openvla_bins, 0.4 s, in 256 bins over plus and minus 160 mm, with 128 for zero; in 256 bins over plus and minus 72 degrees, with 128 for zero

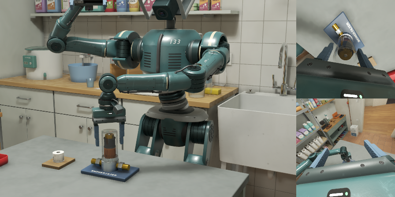R -224 -346 1420, 12 54 -83, -99 4 -12, 110. L -135 151 1332, 1 98 20, -97 6 -25, 74. Base. Camera 528, 0 -98 -20

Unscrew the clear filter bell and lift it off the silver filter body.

128 128 128 128 128 128 255 128 128 128 128 128 128 73 128 128 128
